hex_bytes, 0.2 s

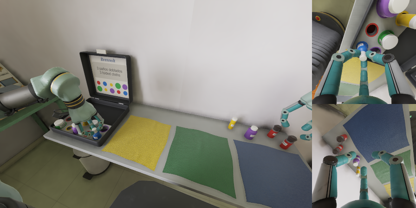R 483 306 275, 0 100 0, -98 0 -21, 45, tips 0 -31 147, 27 15 147, -27 15 147. L -272 402 360, 9 99 9, -64 -1 76, 14, tips 0 13 146, 15 -8 146, -12 -7 147. Base. Head 20 36. Camera 477, 0 59 81, 100 0 0

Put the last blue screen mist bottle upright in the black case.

800800800800800800AEF800800800800800800800800800800800800800800800FFF80D7DE7EA7DA80B7E381681A7E5800800800800800
